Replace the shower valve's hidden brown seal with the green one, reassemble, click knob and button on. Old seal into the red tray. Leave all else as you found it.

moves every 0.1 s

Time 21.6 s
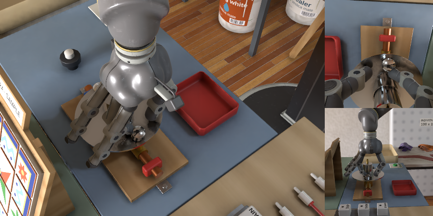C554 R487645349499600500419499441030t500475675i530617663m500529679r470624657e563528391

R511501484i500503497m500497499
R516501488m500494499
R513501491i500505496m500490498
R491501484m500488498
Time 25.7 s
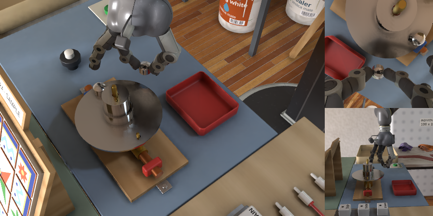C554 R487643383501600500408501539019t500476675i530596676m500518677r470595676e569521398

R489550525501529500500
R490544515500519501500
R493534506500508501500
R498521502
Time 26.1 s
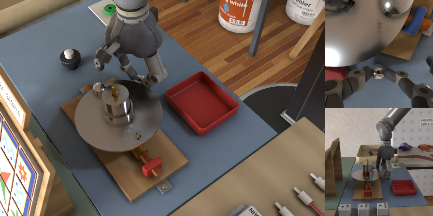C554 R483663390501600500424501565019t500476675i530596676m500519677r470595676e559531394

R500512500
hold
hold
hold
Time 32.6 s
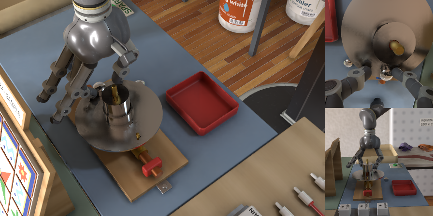C554 R470645372499600500420499441038t500474676i530622659m500535680r470620661e554532400

R492501485m500484497r500503497
R471500478m500486497
R475501488i500500499m500496499r500505496
R490501506i500501499m500504501
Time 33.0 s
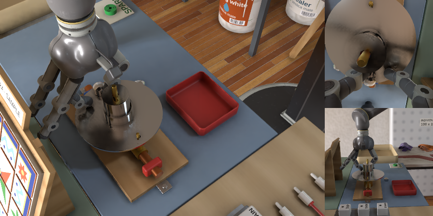C554 R464646365501600500420501441027t500468677i530622660m500519677r470620661e549539397

R492499516t500505499i500503497m500506501
R488501516t500506499i500503497r500501499
R483501513t500509498i500503497
R486501509t500511498
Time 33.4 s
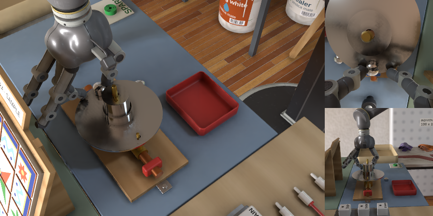C554 R460645371500600500419501441036t500465677i530619662m500525678r470624658e547540400

R508501515t500513497i500503497
R530500521t500511497i500503497
R526497511t500505499i500503497
R510499494t500498501i500506494
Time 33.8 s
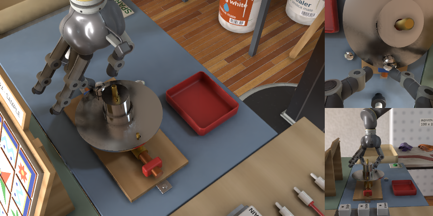C554 R467645378499600500419499441031t500477674i530617664m500531679r470624658e552532403

R506502484t500496501
R511500484t500496501m500493498
R516500488t500497501m500490498
R513500491m500486497
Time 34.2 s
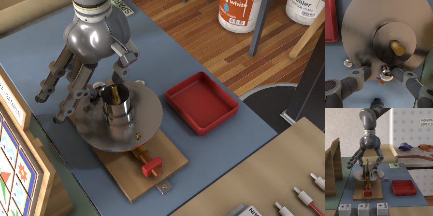C554 R470646372499600500420499441038t500474676i530618663m500535680r470624658e554532401

R492500484m500484497
R471500477m500485497
R475501488m500496499r500501499
R490501506i500506494m500503501
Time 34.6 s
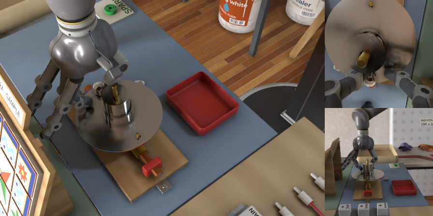C554 R464646365501600500420501441027t500469677i530618663m500520677r470624658e549539397

R492499516t500504499m500506501
R487500517t500505499
R483501514t500508498
R484501509t500511497
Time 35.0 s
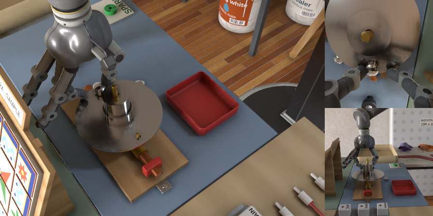C554 R460645371500600500419501441037t500465677i530618662m500525678r470624657e547540400

R497501507t500513497
R511500508t500511497
R511498506t500508498
R504499503t500502499
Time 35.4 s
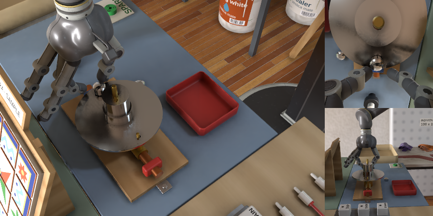C554 R462645374500600500420500440025t500477674i530618662m500525678r470624657e548537401

Rt500497501
Rt500495501
hold
Rt500497501i500506494
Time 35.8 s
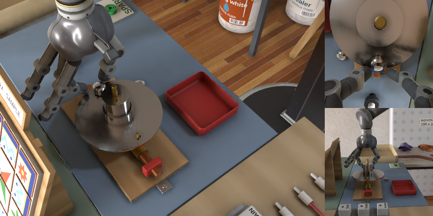C554 R462645375500600500420500440028t500474675i530618662m500525678r470624657e548537402

R506500504
R516500512
R518499510
R510499497
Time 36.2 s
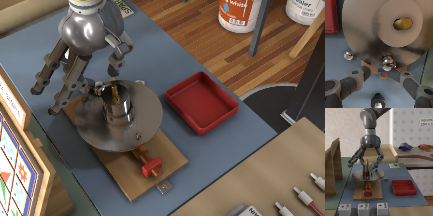C554 R466645378499600500420499441035t500472676i530619662m500530679r470624657e552532403

R506501486
R508501483m500492498
R514500486m500491498
R517500491m500487498
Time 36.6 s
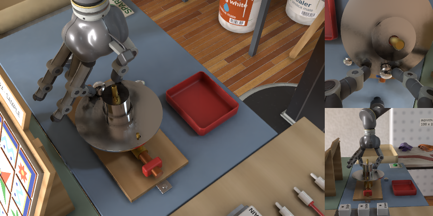C554 R469645373499600500419499441040t500472676i530619662m500535680r470624657e553532401

R504501488m500484497
R480501478m500482496
R471501481m500487497
R483501498m500501500
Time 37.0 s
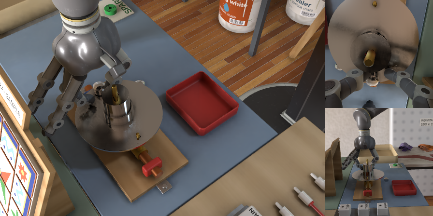C554 R464646365501600500420501441025t500470676i530619662m500519676r470625657e549538398

R492499512m500506502
R490500516t500505499m500507502
R486501513t500507499
R484501507t500510498
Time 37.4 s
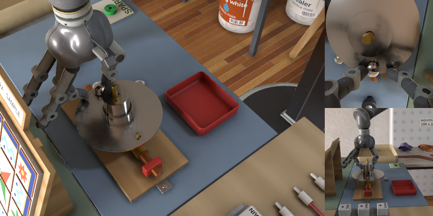C554 R461645371500600500419500441035t500466677i530619662m500524678r470625657e548539400

R497501509t500511498m500501500
R522501520t500511498
R531499519
R517497503t500499500
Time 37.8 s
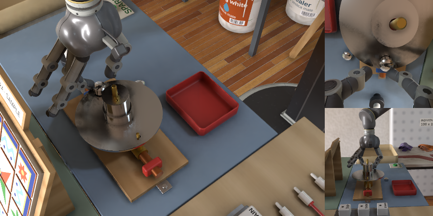C554 R466645378499600500420499440028t500476675i530619662m500527678r470625657e552533403

R506501488
R507502483t500496500
R514501484t500497500m500497499
R518501490m500492498
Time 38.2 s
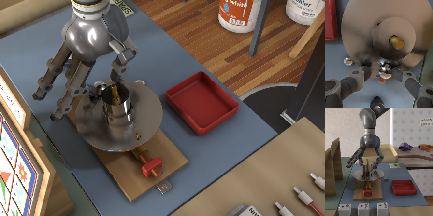C554 R469645373499600500419499441037t500473675i530619662m500534679r470625657e553532401

R503501489m500489498
R478501479m500488498
R470502480m500494499
R483502497m500501500
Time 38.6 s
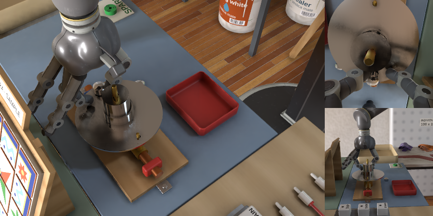C554 R464646365501600500420501441030t500469676i530619662m500522677r470625657e549538398

R492498512t500503500
R490499517t500506500m500503501
R485500515t500507499
R481500513t500510498
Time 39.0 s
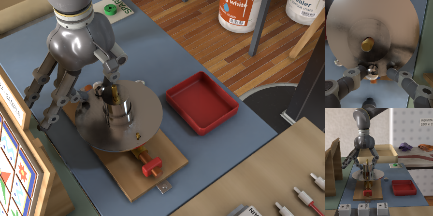C554 R462645370501600500419501441038t500464678i530619662m500525678r470625657e548539400

R488500510t500513497
R504500509t500514497
R515499504t500511498
R516498495t500506499
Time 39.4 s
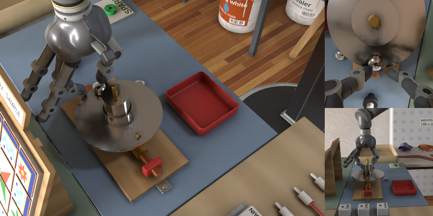C554 R462645374500600500420500441026t500476675i530619662m500525678r470625657e548537402

R511501491t500501500m500494500
Rt500498501
R502501497m500494500
Rt500501500m500497499
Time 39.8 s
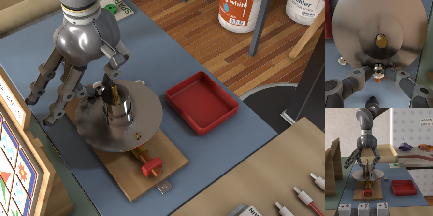C554 R465646372500600500420500440022t500475676i530619662m500521679r470625657e550536401

R500500499t500507498i500503497m500492497r500496503
R500499500t500511496i500499501m500485494r500493506
R500497500t500513495i500496503m500484493r500493506
R500496499t500513496i500494504m500483494r500492506
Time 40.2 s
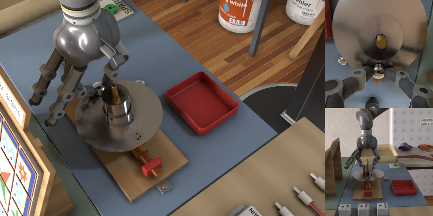C554 R465645372500600500420500440020t500476676i530615665m500519678r470618663e550536401

R500496499i500494505r500492506
Ri500492505r500492506
Ri500492505r500492505
Ri500493504r500492505
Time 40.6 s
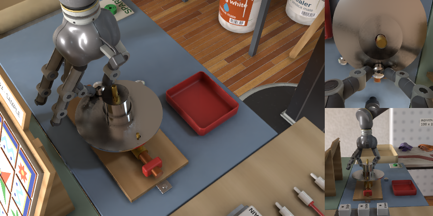C554 R465645372500600500420500440019t500477676i530606671m500519678r470608670e550536401

Ri500493504r500492505
Rt500506498i500498501m500491497r500499501
R500498500t500500499i500503498m500499500r500504497
Rt500498500i500505497m500501500
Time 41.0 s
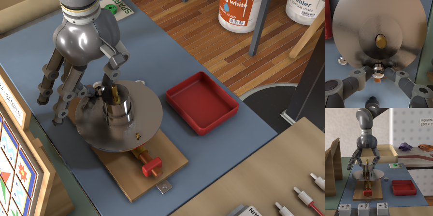C554 R465645371500600500420500440022t500475676i530604672m500520679r470606671e550536401

Rt500498500m500503500
R498500504t500497500m500504500r500502499
R494502511t500497500
R498503516i500503498m500504500r500503498
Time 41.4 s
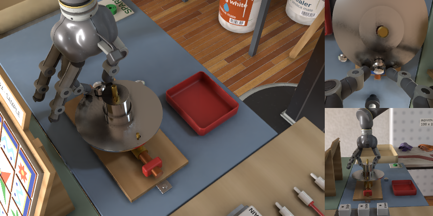C554 R463645374500600500420500440029t500472676i530607670m500524679r470609669e549536402

R511502517t500499500i500510493r500509494
R515499509i500513490m500501499r500512491
R509498496i500512491r500510492
R505500487t500501500m500494498
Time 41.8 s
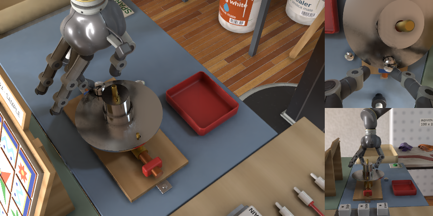C554 R466646377499600500419500441037t500471676i530620661m500531679r470621660e552532403

R508500483m500492498
R514499485m500491498
R518499488m500488497
R506500486500499499500m500484496
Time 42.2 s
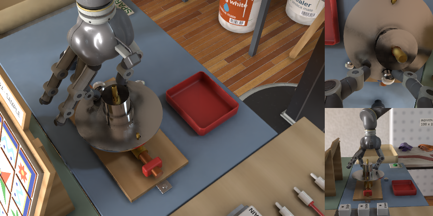C554 R471645371500600500420500441036t500472676i530622659m500532679r470622659e554531401

R480500479m500482496
R470501482m500489497
R483502497i500501499m500501501r500501499
R492499511t500503499m500506502
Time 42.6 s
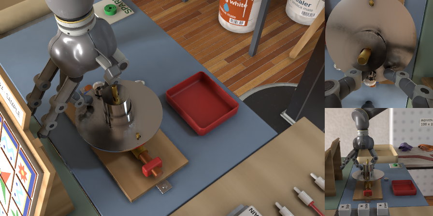C554 R464645366501600500420501441029t500468677i530622659m500520677r470622659e549539398

R490500516t500506499m500507502r500501499
R485500516t500506498i500501499
R481499513t500509497
R488499510t500512497
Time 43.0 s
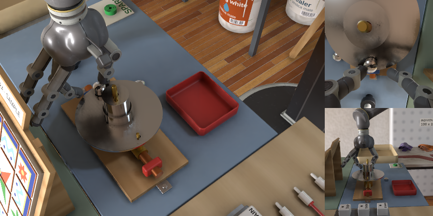C554 R459645372501600500420501441035t500467677i530623658m500525678r470623658e546541401

R504500508t500513497e506491501
R515499504t500510498
R516498495
R511500491t500499500i500501499m500495500r500501499
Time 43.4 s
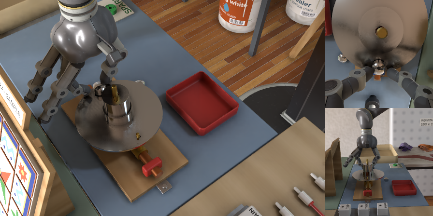C554 R464645373500600500420500440025t500477675i530623658m500525678r470623658e549536400

R505501494t500497501
Rt500497501m500495500
R500501500m500495500
R500500500t500503499i500499501m500494498r500499501
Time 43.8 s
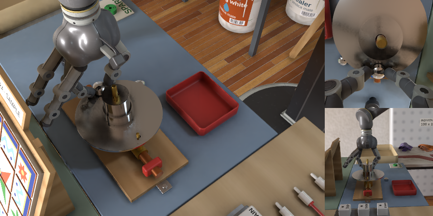C554 R465646371500600500420500440023t500474676i530624657m500520678r470624657e550536400

R500499500t500508497i500495505m500488495r500496504
R500497500t500511496i500493506m500483493r500493506
R501496500i500492506r500492506
R501496500t500511497i500492506r500492506
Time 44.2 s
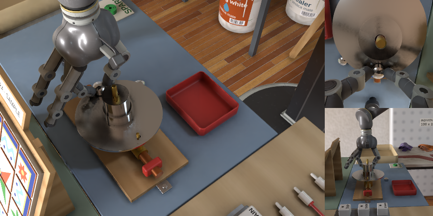C554 R465645371500600500420500440020t500476675i530616664m500519678r470617663e550536400

Ri500492506r500492506
Ri500492505r500492505
Ri500492505m500483493r500492505
Ri500492505r500492505
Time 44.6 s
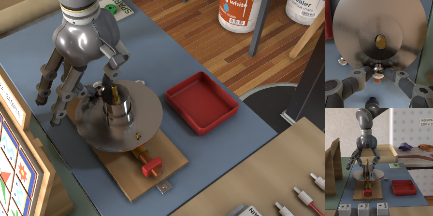C554 R465645371500600500420500440020t500476675i530607670m500519678r470607669e550536400

R500497500t500505498i500499501m500491497r500498501
R500498500t500500499i500504498m500500501r500504497
Rt500499500m500502500
Rt500498500m500503500
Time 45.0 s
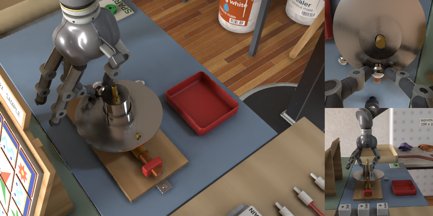C554 R465645371500600500420500440023t500474675i530609669m500521679r470609668e550536400

R498501504t500497500m500503499r500502499
R494503511i500501499
R498503517t500499500i500503497m500503500r500503499
R511501518i500509493r500508495
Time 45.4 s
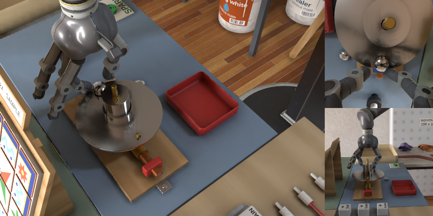C554 R464646377500600500420500440028t500472676i530611667m500524678r470613666e549536402

R515499508i500511492r500510493
R509499494i500510493r500508493
R506501486
R509500483m500494498
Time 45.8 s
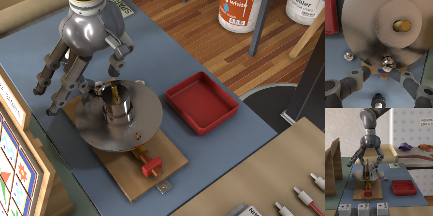C554 R466645377499600501419500441034t500472676i530623659m500529679r470621659e552533402

R515500482m500494498
R521500480m500493498
R509500480m500486496
R481499477m500483496
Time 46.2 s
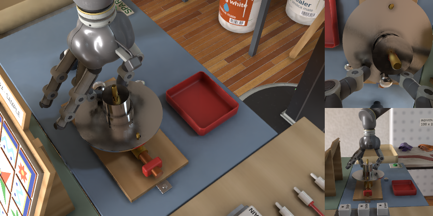C554 R470645369500600500420500440029t500472676i530623659m500525677r470622659e554532399

R469501483m500494499r500501500
R482503499i500501499m500502501r500502499
R492499513
R490500518
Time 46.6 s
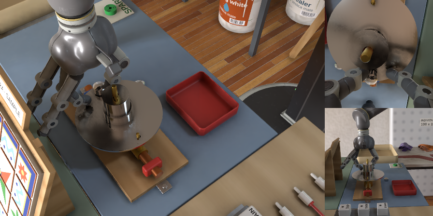C554 R464645367501600500420501441033t500467677i530623658m500524677r470624658e549539398

R484501517t500505500i500501499m500502501
R481500513t500509499
R494499513t500512498
R521500519t500512497
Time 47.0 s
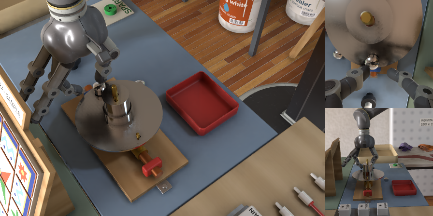C554 R460646374501600500420501440029t500473676i530624658m500526678r470624658e547539401

R531499517t500505499
R518498502t500499500
R506501488t500497501
R508501483m500492498
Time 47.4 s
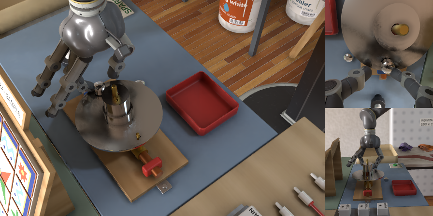C554 R467646376500600500419500441035t500474676i530624658m500532680r470624658e552532402

R514500485t500498500m500491497
R518499489m500488497
R505500487m500484496
R479500479m500483496
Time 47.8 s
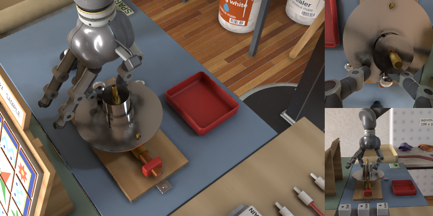C554 R470645369500600500420500440028t500473676i530624658m500524677r470624658e554532400

R469501482m500489497
R482502498i500501499m500501500
R492499512m500506502r500501499
R490500517t500505499
